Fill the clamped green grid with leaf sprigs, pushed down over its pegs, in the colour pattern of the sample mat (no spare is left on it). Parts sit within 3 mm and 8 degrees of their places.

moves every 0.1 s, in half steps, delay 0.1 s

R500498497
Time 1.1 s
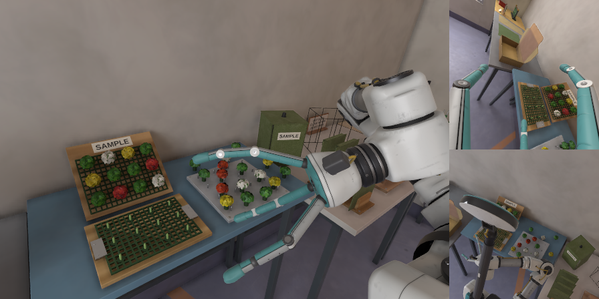C528 R505569326411546498490484598175t500404700i583548700m417548700e596547410

R498494496
R500484494e510496501
R501470493502500501500e517484496
R502456491e526470491
R502444491503500500500e529464491
R500438494e530462490
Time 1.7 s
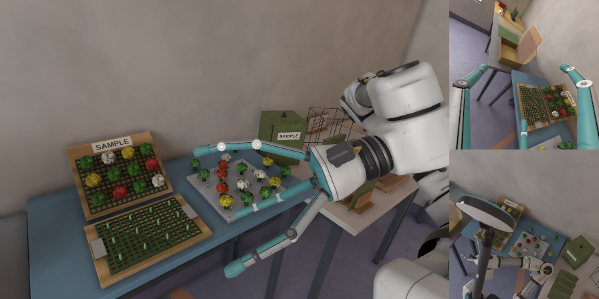C528 R506563325411545498490483598175t500404700i583548700m417548700e599541408

R498438496e532464491
R498440496e534462492
R500444497e534464492
R498444499e534462492
R498444499e532462491
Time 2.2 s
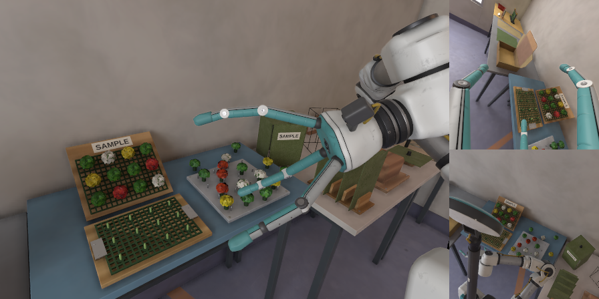C528 R506550324411546499490483598175t500404700i583548700m417548700e604531405

R498440499e530460490
R498444499e528462490
R498444499e528462493
R498444499e526462491
R497444500e525462493
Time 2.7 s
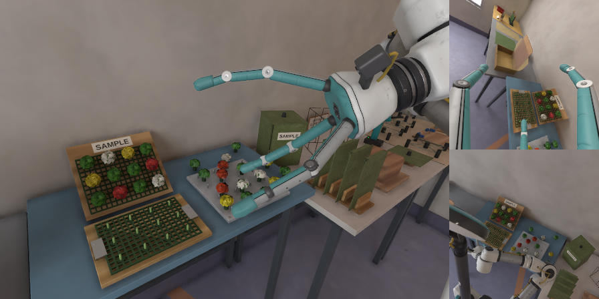C528 R506537325411546498490483598175t500404700i583548700m417548700e610521403

R496444499e522462493
R496446499e521462494
R497450500e520464496
R497460500497500500500e520470499
R497474500e514484499
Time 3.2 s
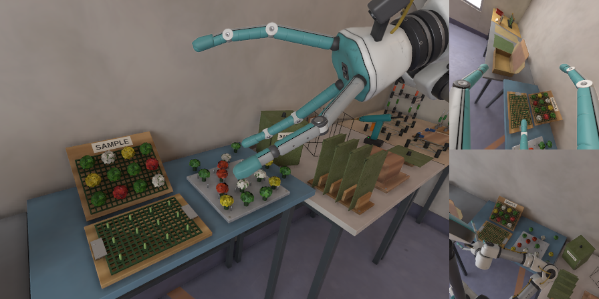C528 R506526325411546498490483598175t500404700i583548700m417548700e613512401

Re507498501
hold
hold
hold
hold
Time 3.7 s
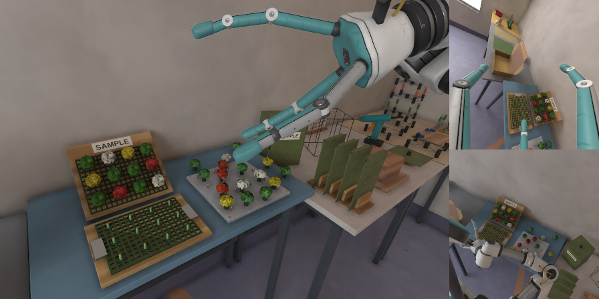C528 R505524326411546498490484598175t500404700i583548700m417548700e614512401

hold
B501501501
B508505505
B520512512
B533520520
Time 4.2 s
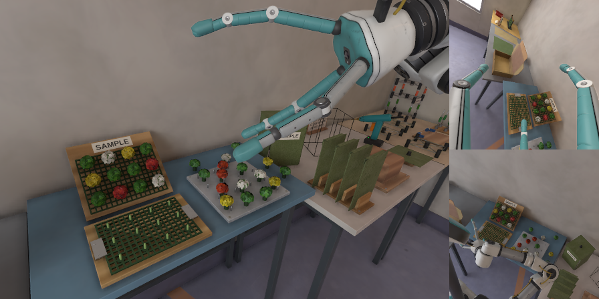C528 R505523325411545497489484598175t500404700i583548700m417548700e612511401

B543527527
B549531531
B550532532
B547529530
B540524526
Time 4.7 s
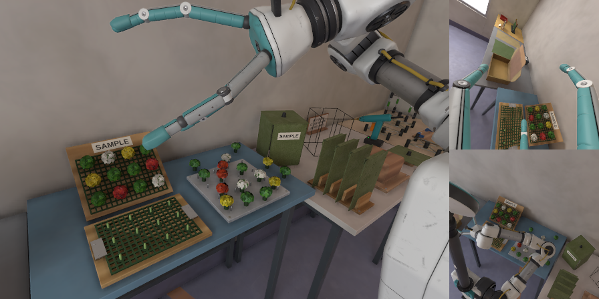C528 R474524330412546488479484596175t500404700i583548700m417548700e569511417

B529517519
B516509511
hold
hold
hold
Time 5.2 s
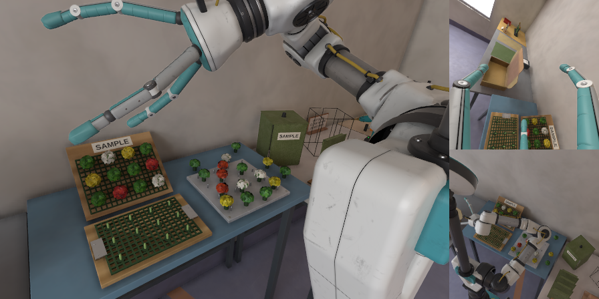C528 R461524331413546484474484595175t500404700i583548700m417548700e557511423

hold
hold
hold
hold
hold
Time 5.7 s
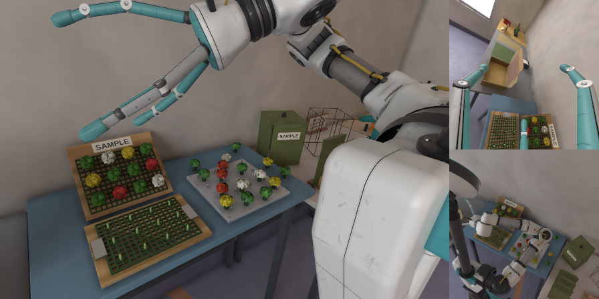C528 R463523331412546484474484595175t500404700i583548700m417548700e557512422

hold
hold
R503502500498502499500t500503500i498499500m502499500
R506508505497506497500t500508500i493496500m507496500
R512518513494512492500t500512500i490494500m510494500
R520528520491520489500t500511500i490495500m510495500
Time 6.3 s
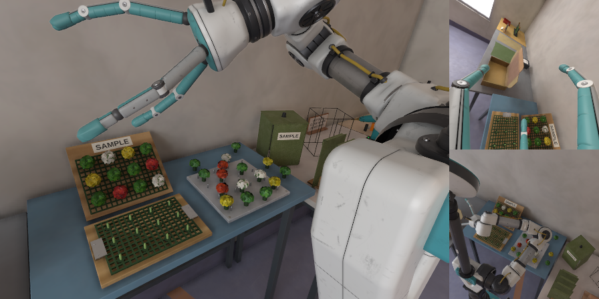C528 R463525332413546485476486596167t500410700i578545700m422545700e558512423

R526538528488526484500t500511500i491495500m509495500
R531546535486530482500t500511500i491495500m509495500
R534552540483534480500t500511500i491494500m509494500
R535554544483536480500t500511500i491494500m509494500
R535554544482538479500t500511500i491494500m509494500
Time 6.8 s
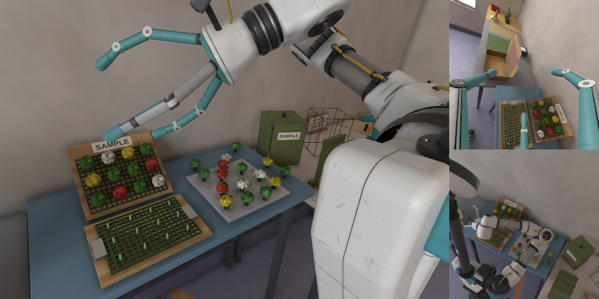C528 R469533339416554496492496600134t500428700i564537700m436537700e560511423

R535554544482538479500t500511500i490495500m510495500
R535556544482538479500t500511500i490495500m510495500
R534554546482538479500t500511500i490495500m510495500
R534554546482538479500t500511500i490494500m510494500
R534554546482538479500t500512500i490494500m510494500
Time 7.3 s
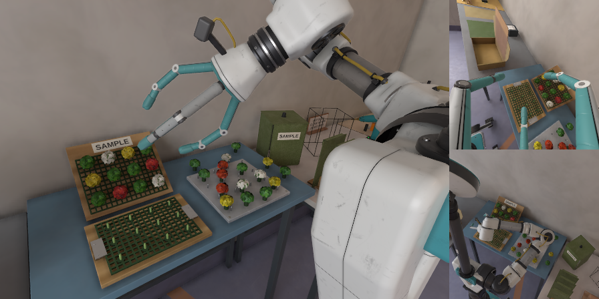C528 R477546351426567509521510597098t500446700i548528700m452528700e562513425

R534556546482536479500t500512500i490494500m510494500
R534556546482536479500t500512500i490494500m510494500
R533556547483538477500t500505500i490494500m510494500
R533554547483538477500t500506500i495497500m505497500
R533554547482538479500i496497500m504498500
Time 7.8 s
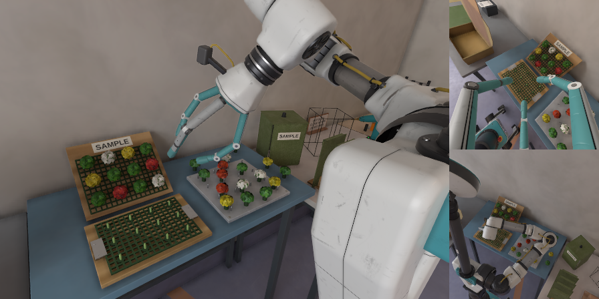C528 R487561363444581518552518584059t500464700i531518700m469518700e567519428

R534556549482536479500t500510498i489494497m511494497
R534556549482536479500t500501500i498499500m502499500
R532556549482536479500
R532556549482538479500
R532556549482538479500
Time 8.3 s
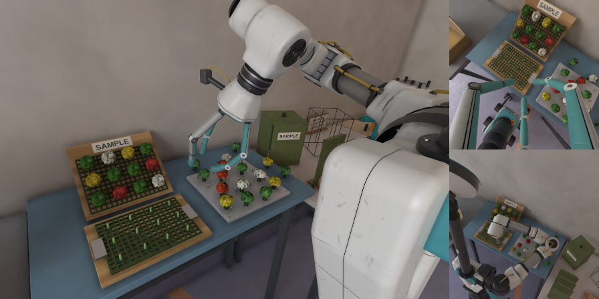C528 R495573374461590518573519565049t500469700i527515699m473516699e573526431

R533556550482538479500
R533556550482536479500
R535556552482536479500
R535556552482536479500
R533556550482536479500
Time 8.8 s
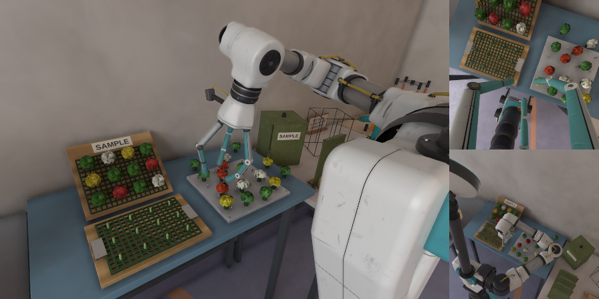C528 R504587386482598512592512537052t500468700i528516700m472516700e583537434

R532554549483536480500
R527548542486532482500
R522540535489526485500
R517528526491518489500
R512518516494512492500
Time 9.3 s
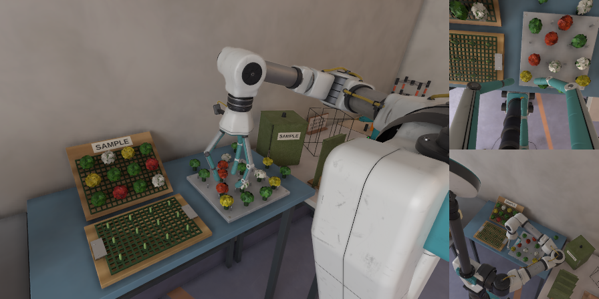C528 R511598395497600503599503514052t500468700i528516700m472516700e590543434

hold
R502502501
hold
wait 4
R498498496
R498496493
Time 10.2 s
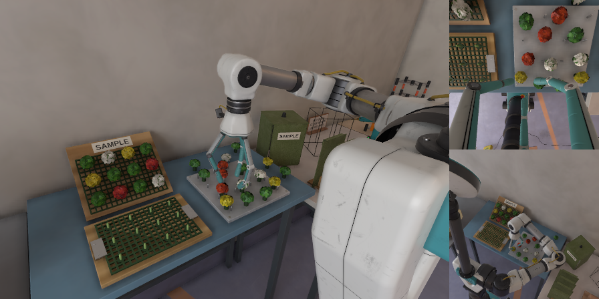C528 R513601397500600500600500509052t500468700i528516700m472516700e591545434

hold
hold
hold
R494508498
R490520496
R484536497
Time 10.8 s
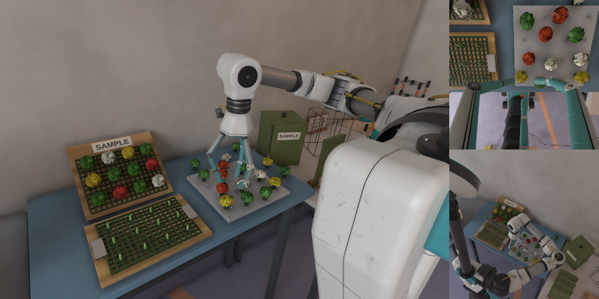C528 R513601397500600500600500509052t500468700i528516700m472516700e591545434

R483544495
R487550497
R493552496
R497548497e511518499
R498542499t500504500i497498500m503498500
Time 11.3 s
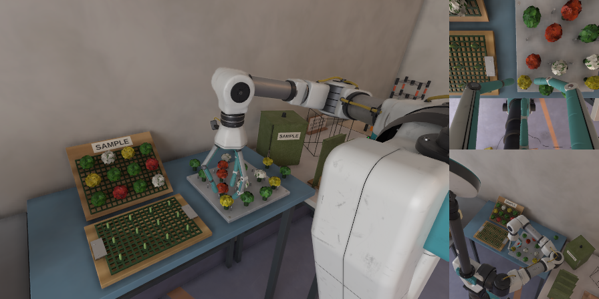C528 R510610397500600500600500509052t500468700i528516700m472516700e589550433

R498530499t500506500i495497500m505497500
R500520497t500506500
R500510497t500506500i495497500m505497500
Rt500506500i495497500m505497500
Rt500506500i495497500m505497500
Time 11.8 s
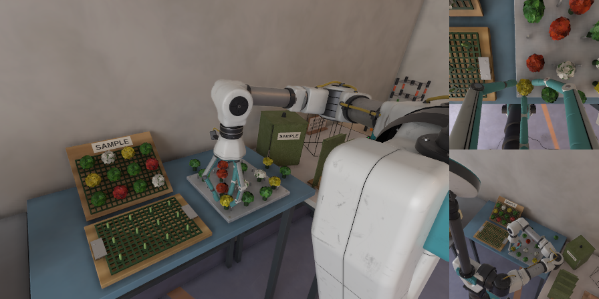C528 R510617397500600500600500509037t500476700i522513700m478513700e590552433

Rt500502499i497498499m503498499
Rt500506498i492495497m508495497
R500496497t500510496i487492495m513492495
R500486497
R500472497i488493496
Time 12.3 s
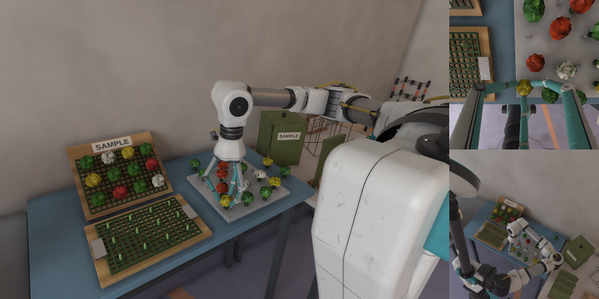C528 R510617397500600500600500509032t500479699i520511699m480511699e590552433

R498454496t500509498
R498440496m512494496
R492436493
R484442488
R459460477
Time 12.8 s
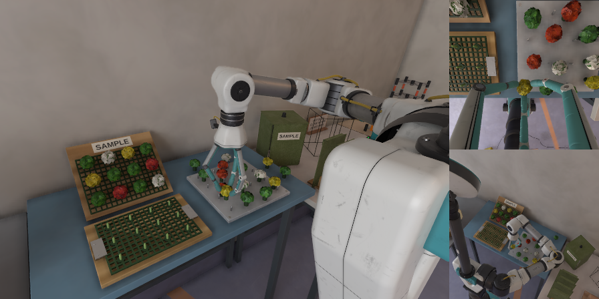C528 R509607396500600500600500509031t500480699i520511699m481511699e589548434

R432478462
R406490447
R390496438
R381498433
R379498431502502501500
